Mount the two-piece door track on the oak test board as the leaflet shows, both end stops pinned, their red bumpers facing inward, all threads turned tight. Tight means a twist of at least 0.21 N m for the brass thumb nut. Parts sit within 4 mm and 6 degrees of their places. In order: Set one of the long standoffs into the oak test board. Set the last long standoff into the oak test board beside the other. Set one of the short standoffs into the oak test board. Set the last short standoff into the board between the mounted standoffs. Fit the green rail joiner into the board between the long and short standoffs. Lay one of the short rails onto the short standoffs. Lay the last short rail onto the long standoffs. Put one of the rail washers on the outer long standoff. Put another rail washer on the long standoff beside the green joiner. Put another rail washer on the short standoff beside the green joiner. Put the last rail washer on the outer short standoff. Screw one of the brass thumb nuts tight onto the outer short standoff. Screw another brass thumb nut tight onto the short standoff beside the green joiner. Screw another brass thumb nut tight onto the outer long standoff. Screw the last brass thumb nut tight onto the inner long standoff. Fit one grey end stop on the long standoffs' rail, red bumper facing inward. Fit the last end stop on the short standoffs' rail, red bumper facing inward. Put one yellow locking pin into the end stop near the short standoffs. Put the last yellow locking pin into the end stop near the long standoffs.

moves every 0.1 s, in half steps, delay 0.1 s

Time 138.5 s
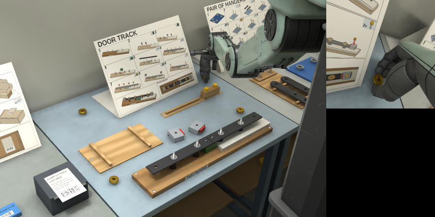C535 R557740651501600500499500600027t520532649i531578650m508578650r487548580e569659538

Rt500504500i500495500m500495500
Rt500504500i500497500m500495500
Rt500501500i500499500m500499500
Rt500510497i499495498m500497498r500500499
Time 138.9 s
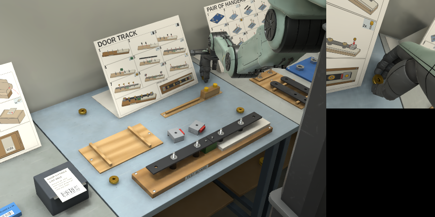C535 R557740651501600500499500600023t520533649i531575650m508575650r487548580e569659538

Rt501520494i498490497m499493496r500500496
R500498498t502526492i498487496m499489495
R500484498r500500496
R501466496500498500500t503524492i498486495m500488495r500500497
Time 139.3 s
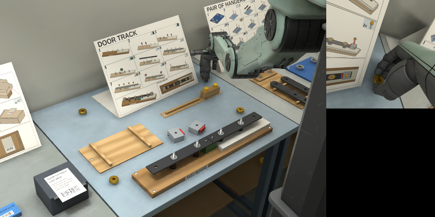C535 R557738650501600500498500600019t519536648i531575650m508575649r487548575e569661537

R501456484500490500500r500500497
R501454470500484500500r500500497
R503452464500482502500r500501497
R505456452500474502500
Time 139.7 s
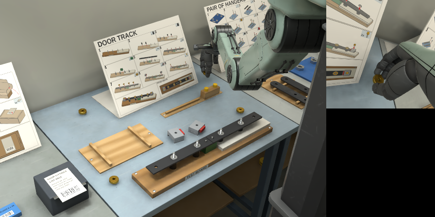C535 R557728645500600501489499599019t519536648i531574650m508574649r487548572e571669529

R507462438498466500500r500501497
R509466428498462500500
R509466416498456502500
R510468402498448502500t504524492r500502498
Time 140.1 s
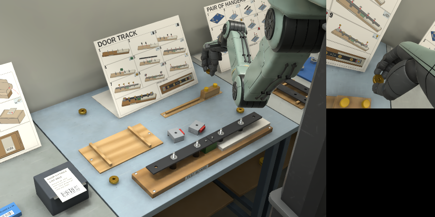C535 R559720629500600501461499592019t519536648i531574650m508574649r487549569e576678518

R511468398498444500500
R511470398498444500500
R511470396496444501500
R511472396496444501500
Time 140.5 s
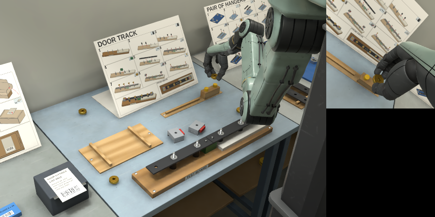C535 R562713607500600502427499568019t520536648i531574650m508574649r487551567e580684508

R511472398496444501500
R510476400496446499500
R511492406496450499500
R509508420496456501500
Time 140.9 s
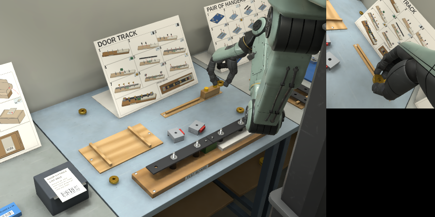C535 R564709585500600502406500534019t520536648i531574650m508574649r487551567e582687501

R505522448496472501500
R502530476496486499500
R501522492496494499500
R500508498
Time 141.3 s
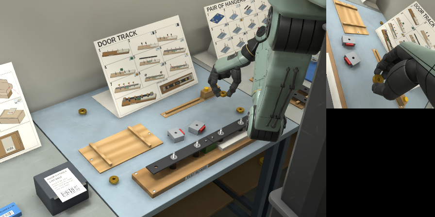C535 R565714577500600500402500520019t520536648i531574650m508574649r487551567e582689498

R500500500
hold
B499500500
B492500500
B479500500
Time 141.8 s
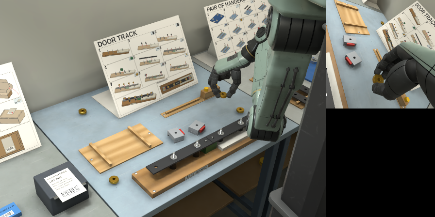C535 R565714577500600500402500520019t520536648i531574650m508574649r487551567e583688497

B466500500
B457500500
B452500499
B454500499
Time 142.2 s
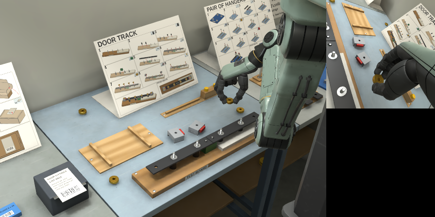C535 R573714563500600500402500520019t520536648i531574650m508574649r487551567e591688481

B462500500
B475500500
B489500500
hold
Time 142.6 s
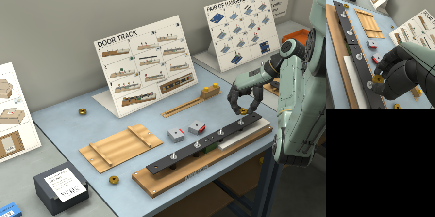C535 R580713550500600500402500521019t520536648i531574650m508574649r487551567e597688471

hold
hold
hold
hold
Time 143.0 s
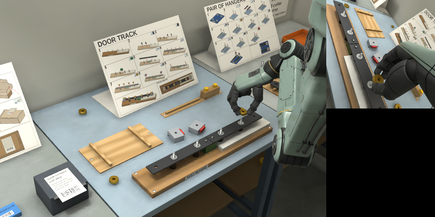C535 R579714551500600500402500520019t520536648i531574650m508574649r487551567e597688471

hold
hold
R497508504
R497512504
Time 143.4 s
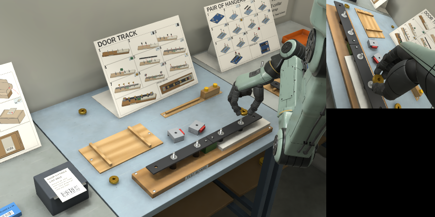C535 R579714551500600500402500521019t520536648i531574650m508574649r487551567e597688471

R498514502
R498516502
R497518504
R499516504
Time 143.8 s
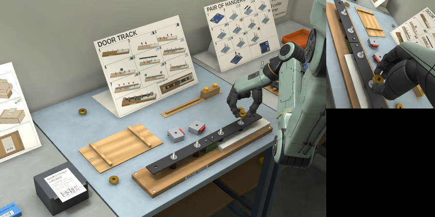C535 R579718551500600500402500521019t520536648i531574650m508574649r487551567e597689471

R500516500t503525492m499489496
R500518498
R500516500
R500512500502504500500
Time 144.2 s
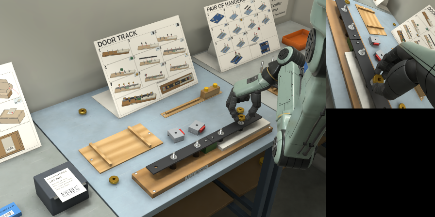C535 R579721552500600500402500521019t520536648i531574650m508574649r487551567e596689470

R500506500500524500500
R500502500500548500500
R498502500500566498500
R498500500500570498500
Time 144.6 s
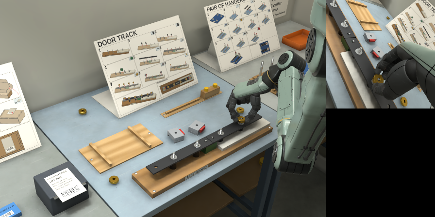C535 R579723552500600500410500544019t520536648i531574650m507574649r487551567e595692461

R500500500502546500500
hold
hold
R498502502t502519494i498490497m500492497
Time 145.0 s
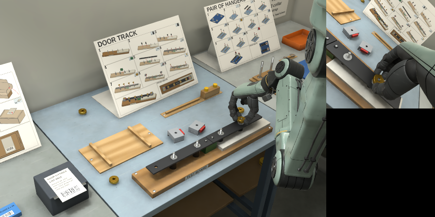C535 R579723552500600500426500567019t519536648i531574650m507574649r487551567e594694455

R495502503t501507498i499497499m500497499
R495502505t500499500i500501500m500501500
R495502505
R493502505t500501500i500502500m500502500
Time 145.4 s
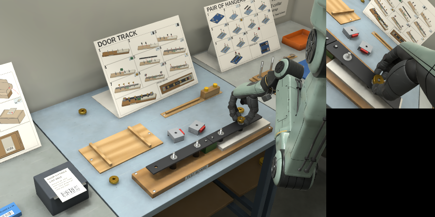C535 R578723552500600500425500567023t519532649i531574650m508574649r487551567e593694455

R493502505t500502499i500502500m500502500
R495500507t501501499i500504500m500504500
R495500507t501498499i500507500m500507500r500499503
R495502507t501496499i500510500m500510500r500497507
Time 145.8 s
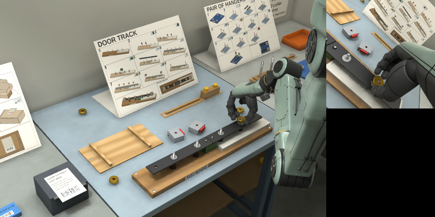C535 R578723553500600500425500567031t519527649i531577650m508577649r487551567e593694456

R495502505t501493499i500511500m500512500r500497509
R495500505t501491499i500511500m500511500r500498508
R495500505r500500505
R495500503t500497500r500500503
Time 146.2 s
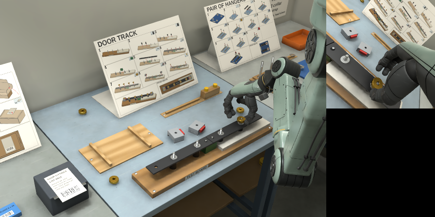C535 R576723554500600500425500567053t520519648i531591650m508591649r487548577e593693457

R496500501t499502501
R498500502m501500500r500500501
hold
Rt500503500
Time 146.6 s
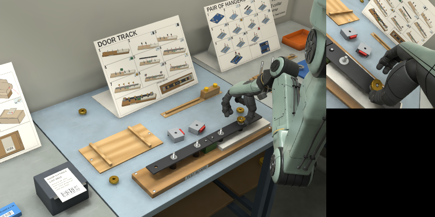C535 R576723554500600500425500567056t520517649i531593650m508592649r487548579e593693457

hold
R496500499t500503500
R480500496t500504500
R464502497t500504500
R458502508t501507500
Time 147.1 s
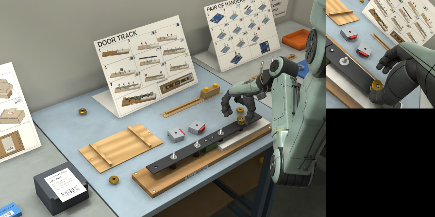C535 R574723554500600500426500567059t518514649i531593650m509592649r487548579e592693456

R461500525
R481500539t498512499
R504500545t495511499
R526500535t492508498
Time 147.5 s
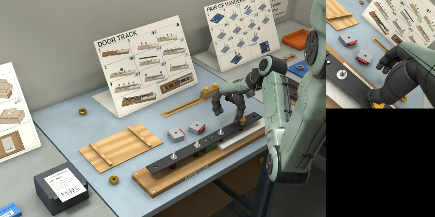C535 R567723558500600500426501567053t526521649i531593650m509592649r487548579e591692462

R541502520t492503499
R542502495t494497500
R531500475500500500500t497494501
R513500464t499492501
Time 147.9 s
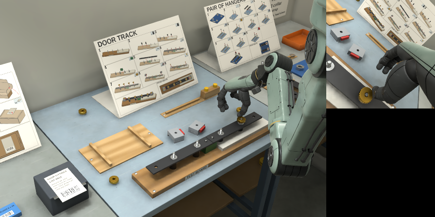C535 R575723561500600500426500567044t515530647i531593650m509592649r487548579e593692462

R497502461t503490501
R478502467t507491501
R461500479t511495501
R455502500t513502501
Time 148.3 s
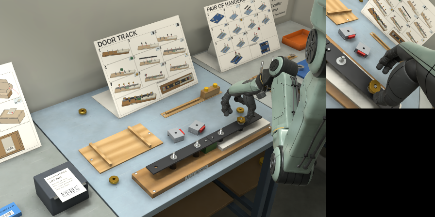C535 R574723555500600500426500567061t511512648i531593650m509592649r487548579e592693457

R460502521t511508501
R481500537t505512500
R502500543t500512500
R524498535t495510500
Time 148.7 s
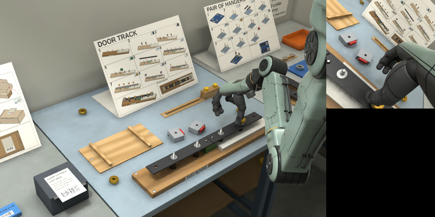C535 R567724558500600499426501567057t530517649i531593650m509592649r487548579e591692462

R539500521
R541502497t490498500
R537502476t489492501
R519504461t492485501
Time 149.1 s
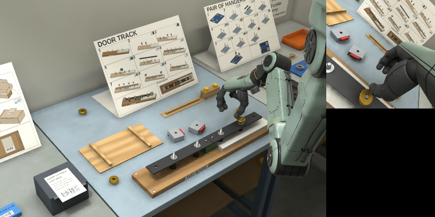C535 R574723562500600500426500567038t522536647i531593650m509592649r487548579e593692462

R500504455t497480502
R477504461t503480502
R460502476t509488502
R457502500t511497501
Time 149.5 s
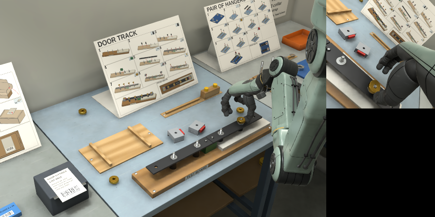C535 R574723554500600500426500567062t511512648i531593650m509592649r487548579e592693456

R463502522t510504501
R483500538t507509500
R502500543t501514500
R522498537t495515500
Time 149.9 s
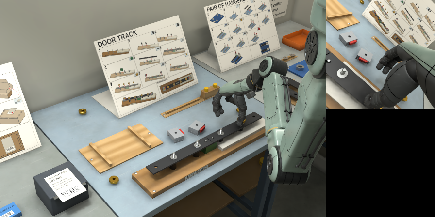C535 R568724558500600499426501567065t530508649i531593650m509592649r487548579e591692461

R536498525t493514500
R541500508t486514500
R540500493t480511500
R528502481t476506500
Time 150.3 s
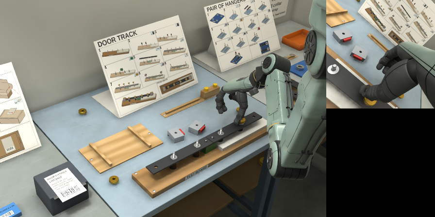C535 R573724559500600499427501568052t543521648i531593650m509592649r487548579e593692461

R511502476t473501500
R493502480t472496501
R475502493t475497500
R465502512t475501497
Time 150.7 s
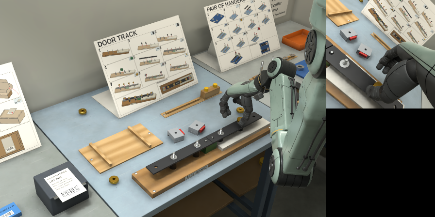C535 R573724553500600500426500568053t524521649i531593650m509592649r487548579e592694456

R468504529t479505497
R484502544
R500500553t484517497
R525502549t482520497
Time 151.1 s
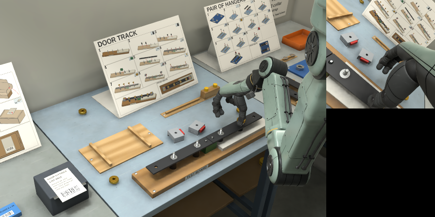C535 R567724556500600499427501568062t522511649i531593650m509592649r487548579e591692460

R546502537t477516496
R550504505t486502498
R535498474t510494502
R524496447t516491503
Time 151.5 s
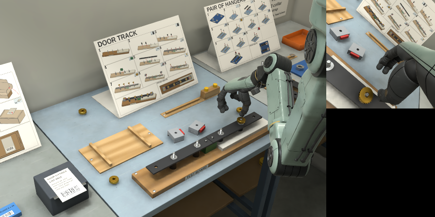C535 R575724561500600500426500567045t502529645i531593650m509592649r487548579e593692462

R517498440t516492502
R511502463t508496501
R506502489
hold
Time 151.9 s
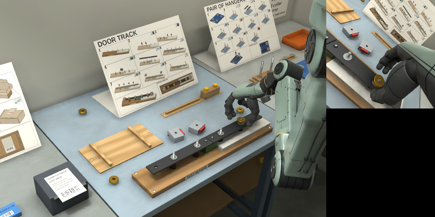C535 R579724552500600501426500567053t519520648i531593650m509592649r487548579e593694454

hold
hold
hold
R487500514
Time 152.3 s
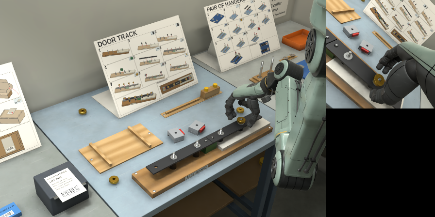C535 R578724552500600500426500567054t519520648i531593650m509592649r487548579e593694454

R473500524
R465500512
R462498499
R460498505
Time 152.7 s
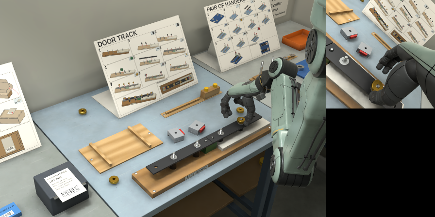C535 R573724554500600499426501567061t518512649i531593650m509592649r487548579e592693456

R463500522t502510500
R481500539t500512499
R502500545t496513499
R526500537t493510499
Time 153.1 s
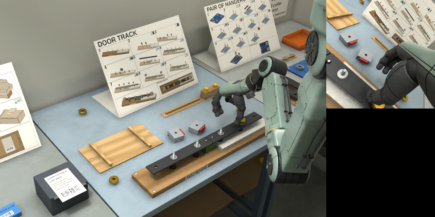C535 R567724558500600499426501567055t528518649i531593650m509592649r487548579e591692461

R541500520t490505499
R543500496t492498500
R535500476t494494501
R515500462t498491501
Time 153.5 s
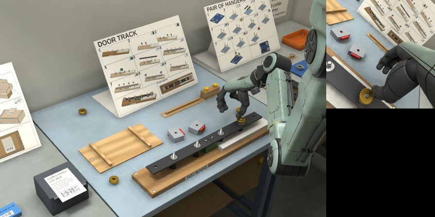C535 R575724561500600500426500567043t516530647i531593650m509592649r487548579e593692462

R497502459t502490501
R478502465t507490501
R461502479t511495502
R457502500t513501502
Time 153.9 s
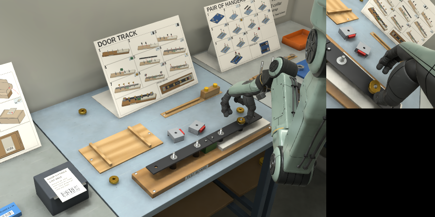C535 R574724554500600500425500567061t510512648i531593650m509592649r487548579e592693456

R461500521t511508501
R481500537t506513500
R502500543t500514499
R524498535t495511499
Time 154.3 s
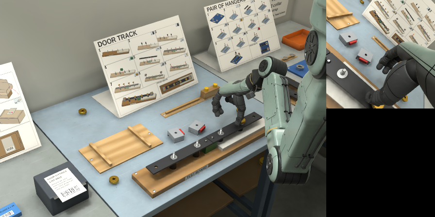C535 R567724558500600499426501567058t530516649i531593650m509592649r487548579e591692461

R539498521t493506500
R543500498t490499500
R539502479t489493501
R521504463t489486501
